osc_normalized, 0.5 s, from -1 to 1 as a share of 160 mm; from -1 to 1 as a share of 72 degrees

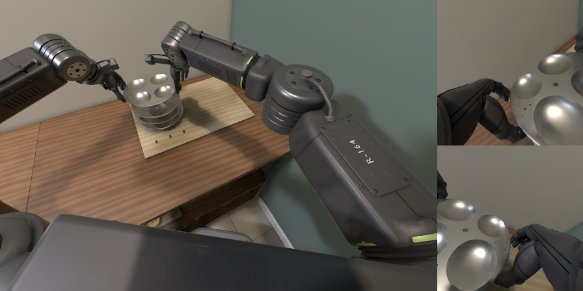R 596 228 150, -6 17 -98, 95 31 0, 59, tips 10 3 104, 17 76 105, 3 75 105, -10 76 102, -23 77 91. L 526 396 149, 7 -16 -98, -88 -47 1, 59, tips 10 -4 104, 18 -76 105, 6 -75 105, -8 -34 54, -18 -33 49. Base. Camera 124 12 501, 55 7 -83, 13 -99 0

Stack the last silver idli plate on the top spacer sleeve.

[0.002, -0.004, -0.060, -0.002, 0.000, 0.008, -0.43, 0.000, 0.000, 0.000, 0.000, 0.000, 0.000, 0.000, 0.000, 0.000, 0.000, 0.000, 0.000, 0.000, 0.000, 0.000, -0.004, -0.008, -0.061, 0.000, -0.002, 0.004, -0.44, 0.000, 0.000, 0.000, 0.000, 0.000, 0.000, 0.000, 0.000, 0.000, 0.000, 0.000, 0.000, 0.000, 0.000, 0.000, 0.000, 0.000, 0.000]
